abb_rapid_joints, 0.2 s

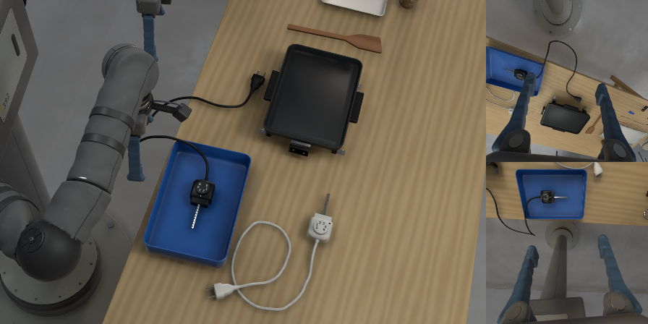R joints 108 37 -84 118 -110 121 -142, 399 -115 345, 0 0 -100, 7 -100 0, 124. L joints 97 52 -73 130 -119 132 -143, 365 199 320, 0 0 -100, -7 100 0, 124. Camera 638 -858 1597, -2 51 -86, 99 13 5
T_ROB_R: MoveAbsJ [108.3,37.2,-83.6,118.4,-110.3,121.3,-142.2], vmax, fine, tool0;
T_ROB_R: g_MoveTo 124.0;
T_ROB_L: MoveAbsJ [97.4,51.8,-72.9,129.9,-119.3,131.5,-142.6], vmax, fine, tool0;
T_ROB_L: g_MoveTo 124.0;

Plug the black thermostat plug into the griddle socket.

T_ROB_R: MoveAbsJ [108.7,39.7,-84.0,119.3,-110.2,121.4,-143.9], vmax, fine, tool0;
T_ROB_L: MoveAbsJ [96.5,49.5,-73.6,128.7,-120.9,131.4,-138.8], vmax, fine, tool0;
